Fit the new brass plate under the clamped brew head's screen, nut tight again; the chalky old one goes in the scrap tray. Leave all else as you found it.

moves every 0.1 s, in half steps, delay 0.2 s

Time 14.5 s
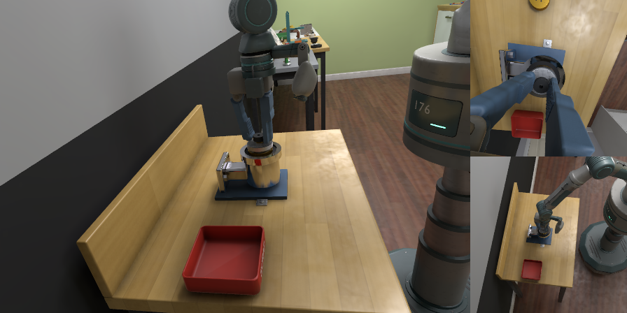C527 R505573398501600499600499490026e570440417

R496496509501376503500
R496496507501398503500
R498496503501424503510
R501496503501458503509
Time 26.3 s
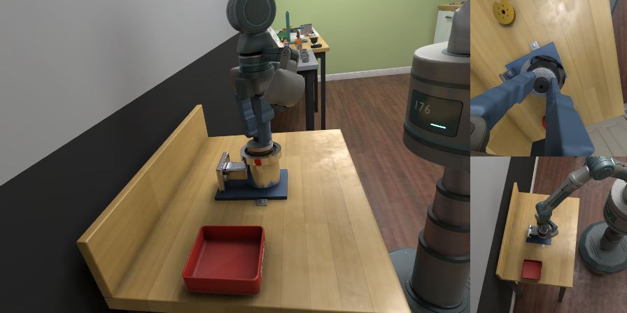C527 R505572397500600500579500439025e570441416

R504496512502372501500
R501496513502374501500
R500496512502374501500
R496496509502376501500
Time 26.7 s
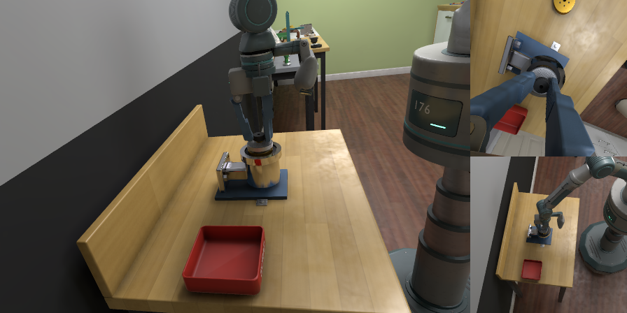C527 R505572399500600499597500524025e570440417

R496496507502398501500
R497496505501424503510
R501496503501458503500
R505496503
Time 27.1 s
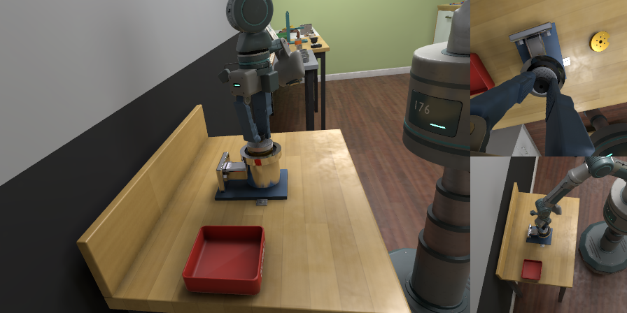C527 R504572401500600500557500582025e570440418

hold
hold
R502500501500500500500
hold
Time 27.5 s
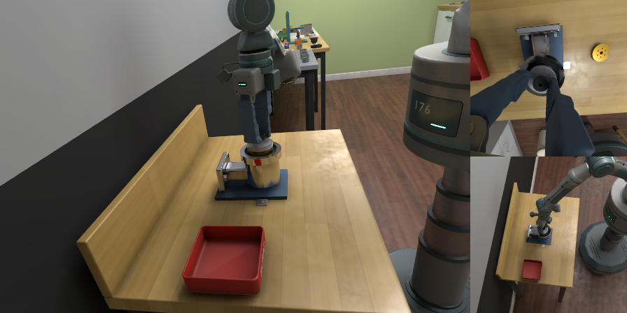C527 R504572401500600500551500586035e570440418

R502498501
hold
hold
R507496497500548500500
R512498493500596500500
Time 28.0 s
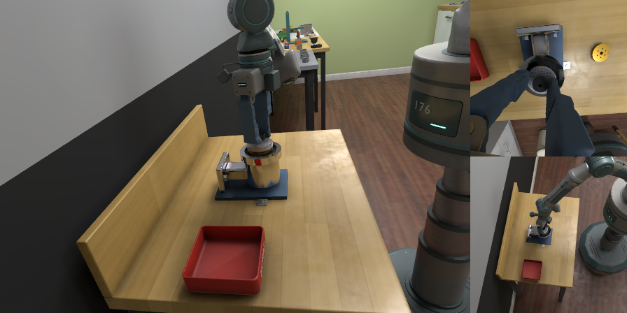C527 R504572402500600500551500586035e570440418

R513498487500622500500
R510498485500624500500
R505496484500626500500
R501498484500628500500
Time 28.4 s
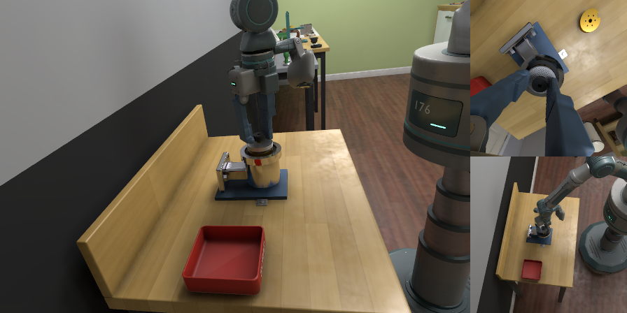C527 R506572399500600500596500528035e571439417

R498498484499628502500
R495498485499626502500
R492496487499626502500
R489498491498626499500
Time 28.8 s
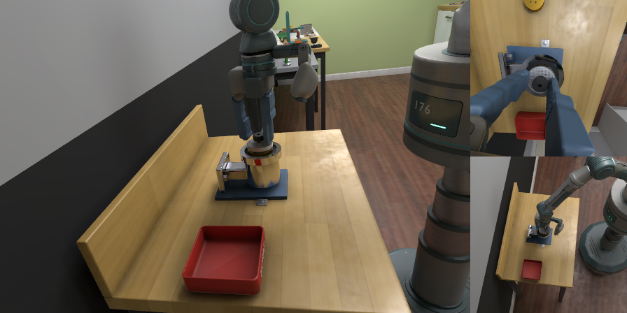C527 R505572396500600501582501442035e570440415

R487498494499626502500
R487498498499626502500
R486496500499628502500
R485498505500628500500
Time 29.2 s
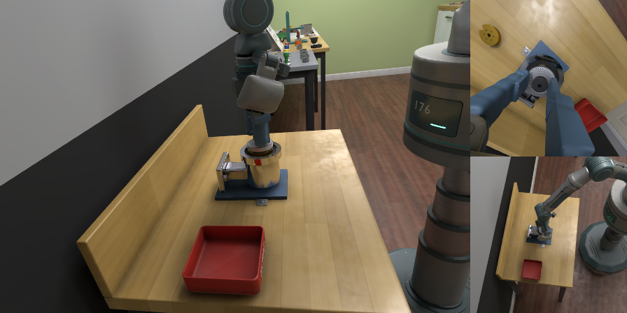C527 R502572395500600501506501400035e569442414

R486498507500626500500
R488498511500626500500
R493496514499626502500
R495496516499626502500
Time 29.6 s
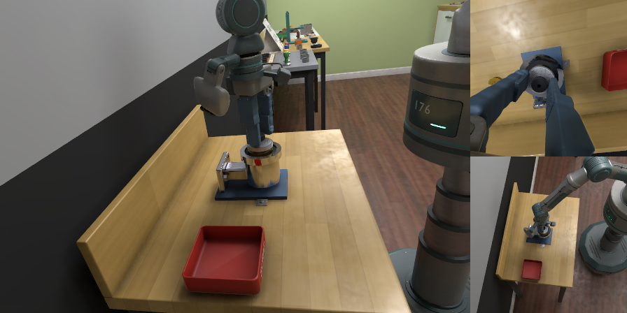C527 R499572396501600500426501433035e567444415

R499498516500626500500
R502498516500626500500
R506498516502628501500
R509496515502624501500
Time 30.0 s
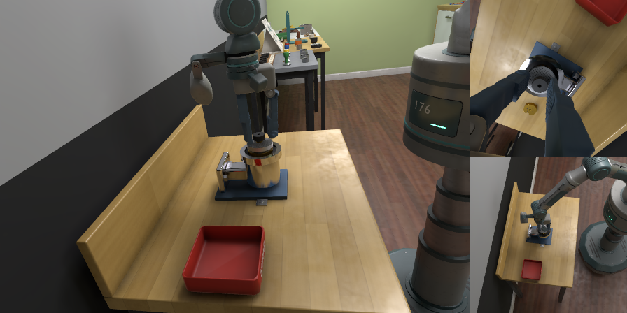C527 R498572399501600499401501516035e567444417

R511496509500602500500
R511498505500574500465
R509498501500540500500
R504498501500516500500
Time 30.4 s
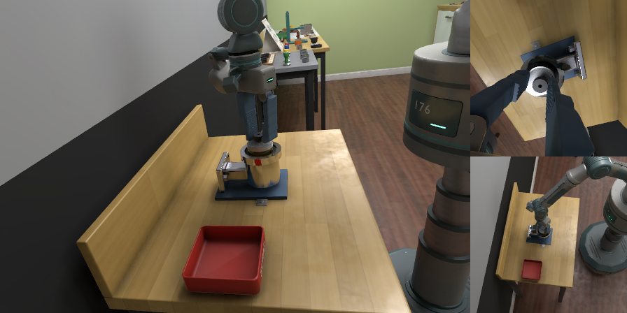C527 R500572401500600500437500578035e568442418

hold
hold
hold
hold
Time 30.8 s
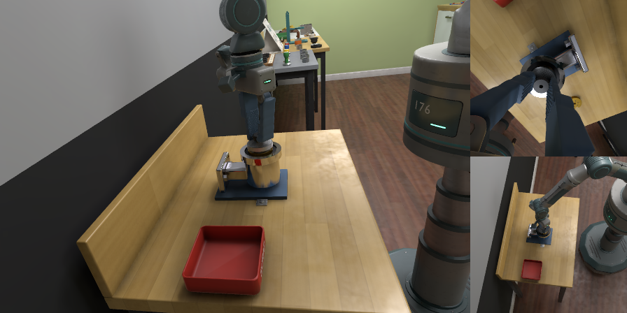C527 R500572401500600500443500582025e568442418

hold
R498496496500452500500
R495496492500404500500
R495496490500378500500
R496496488500376500500
R500496486500374500500
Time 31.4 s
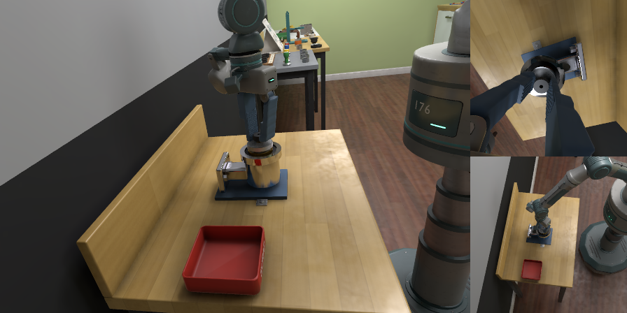C527 R499572400500600500414500551025e568443417

R503496488500374500500
R506494487501374498500
R508494488501374498500
R511494490501374498500
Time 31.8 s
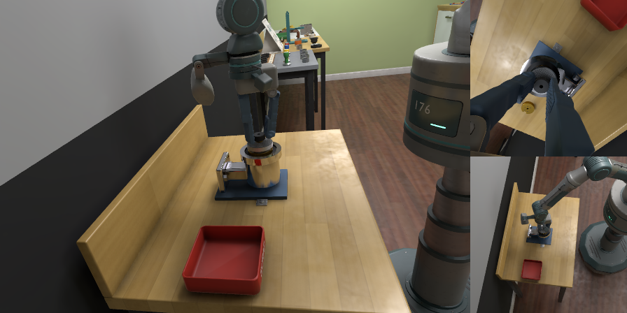C527 R499572397500600500406500465025e568443416

R513494492501374498500
R513494494501372498500
R514494497501372498500
R513492502501374498500
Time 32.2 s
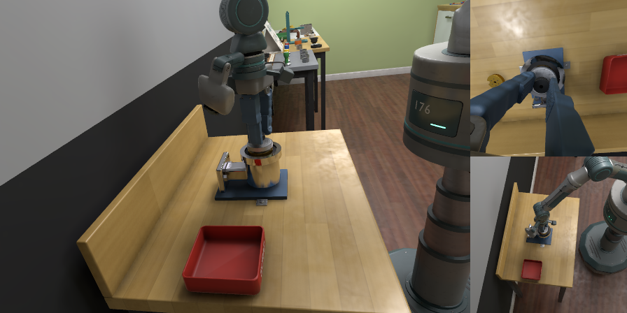C527 R501572395500600500468500405025e569442415

R514492504503374499500
R513492506502374501500
R512492508502374501500
R508492510502374501500
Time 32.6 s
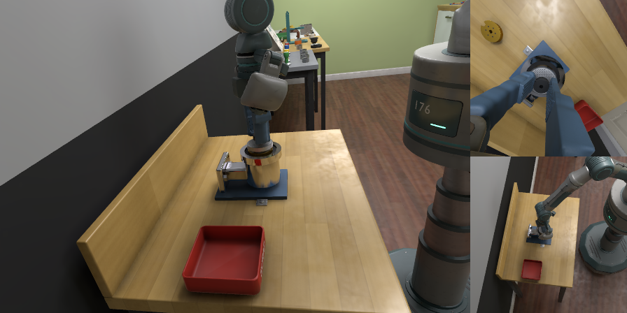C527 R504572396500600500554500416025e570441415

R507490512502372501500
R504490512502372501500
R501490513502374501500
R497490512501374503500
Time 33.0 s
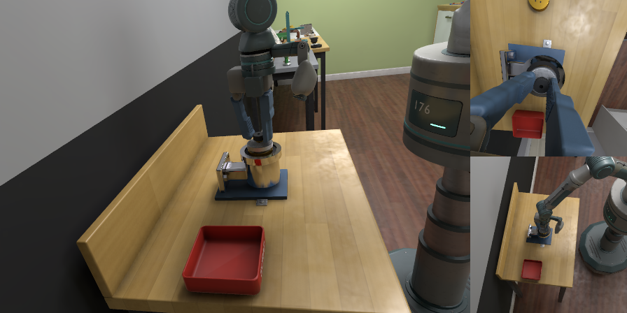C527 R505572398500600499599499490025e570440417

R495490511501374503500
R492490509501374503500
R491490506501378503500
R492494505500398500500
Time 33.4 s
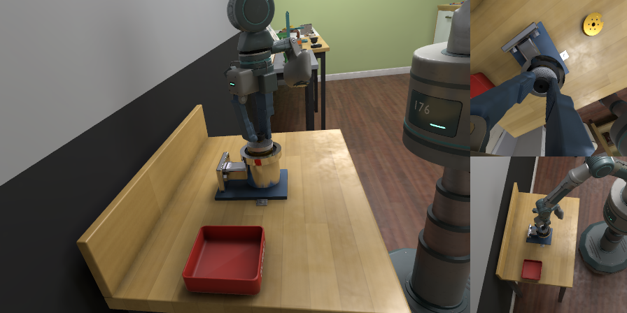C527 R504572401501600500571500571025e570440418

R495498504500424500500
R498500503500458500500
R502498501
hold
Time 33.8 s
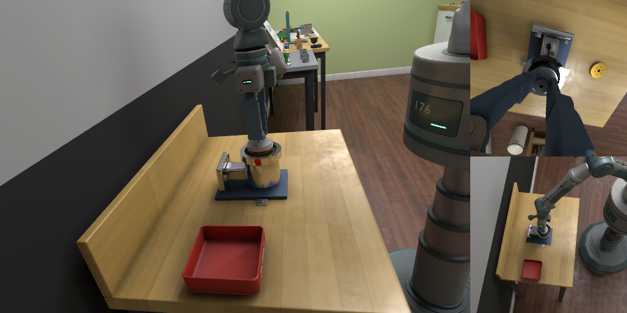C527 R502571402500600500513500599025e570440419

hold
R503490499
R506482499500504500500
R528476494500528500500
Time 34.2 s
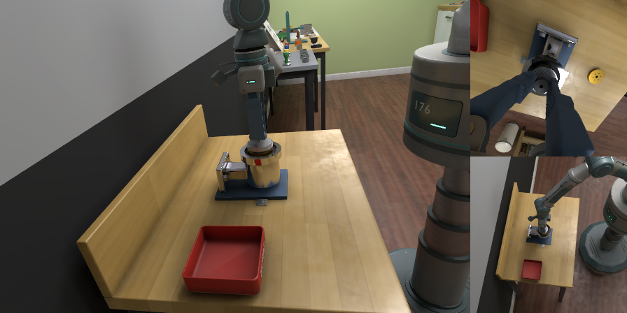C527 R502571402500600500510500599025e570440418

R551480488500556500500
R569492483500580500500
R574508482500594500500
R571520479498602499500
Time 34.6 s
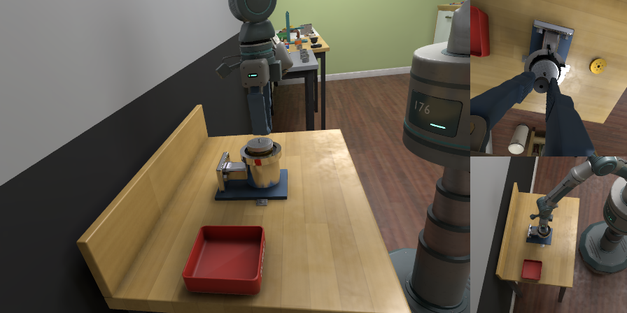C527 R509567400500600500536500593025e575434418

R562524478498604499500
R555530478499604497500
R549534480499602497500
R544538481500602500500
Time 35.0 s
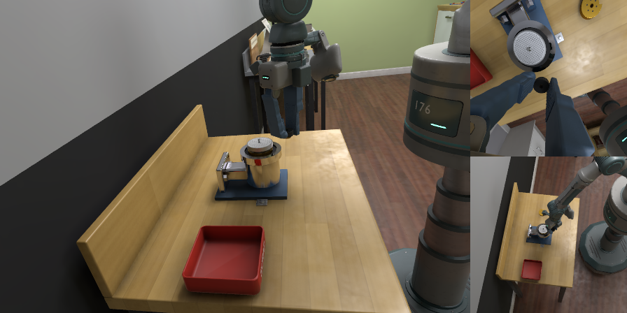C527 R522572395499600500588500547025e578432414

R536540481499604502500
R531544482499604502500
R524548485498604499500
R518556488498602499500
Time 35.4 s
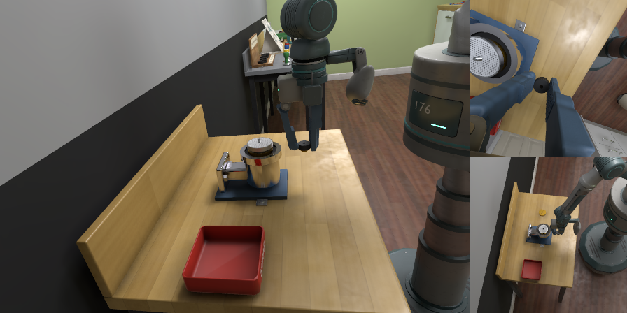C527 R530580391499600500597501476025e577436409

R509560489500600500500
R504558493499586502500
R501548496499566502500
R500526500499538502500
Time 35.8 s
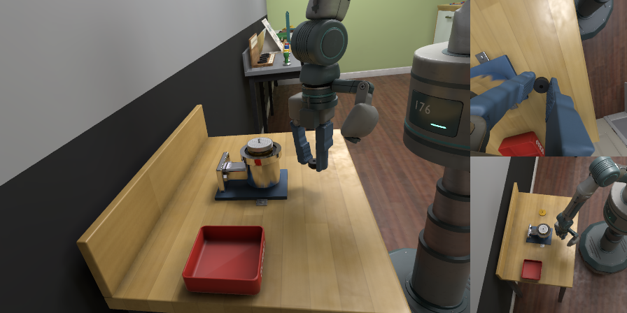C527 R533593388501600501558500418025e571444405

R502508501
hold
hold
R500504500
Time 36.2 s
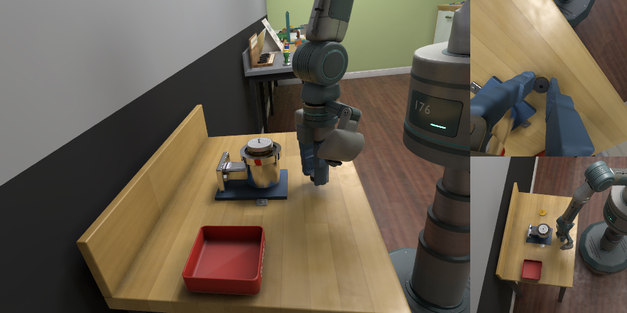C527 R533598388500600500537500407025e569447404

R500512500
R502516501
R502514501
R502508501
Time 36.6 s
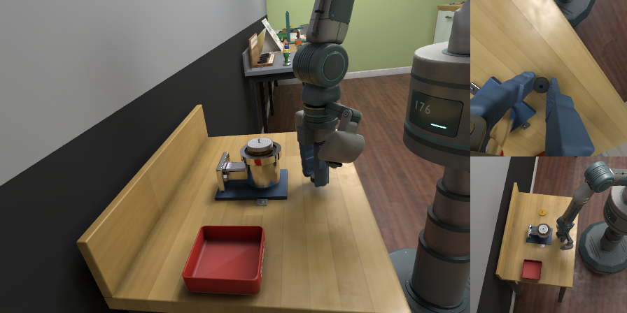C527 R533600388500600500538500407025e568449403

R502506501
hold
hold
hold
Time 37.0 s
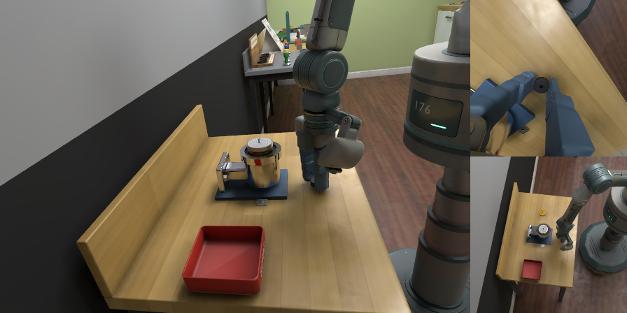C527 R533602388500600500538500407025e567450403

hold
hold
R501498503500500500511
hold
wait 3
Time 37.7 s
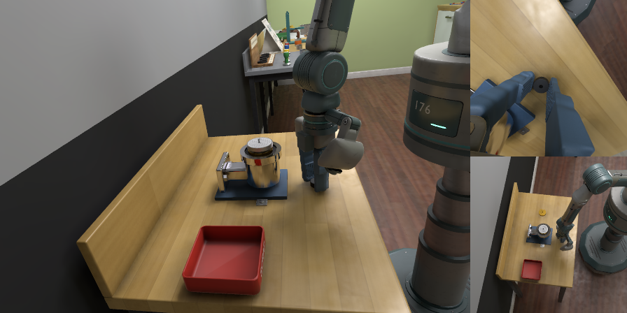C527 R533602388500600500538500407036e567450403

hold
R504478498
R503456495499500502500
R498426496495502516500
R486408500490506529514
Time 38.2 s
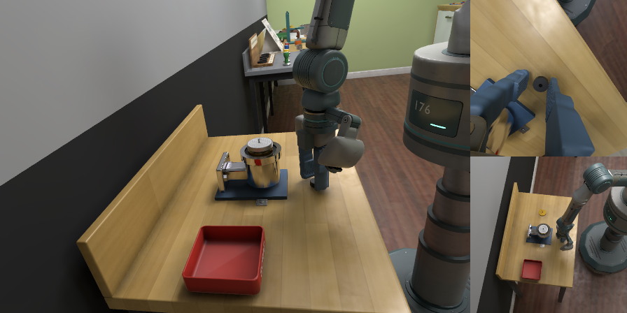C527 R533598387500600500538500407036e569447403

R470398502483508537500
R453402503478510541535
R430416505476510544500
R416430507476512544503
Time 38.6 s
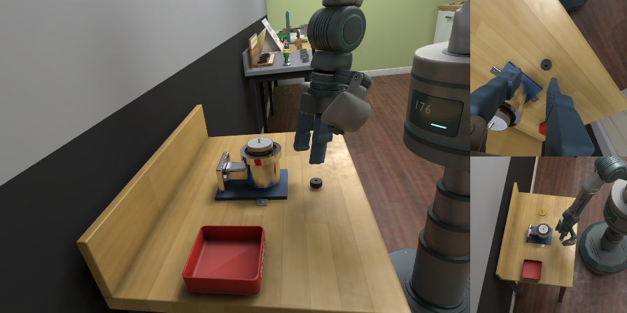C527 R527579387476597490533499406072e581431410

R405446507475512541500
R402460508476510537500
R419478507481506526500
R442490505487504516500
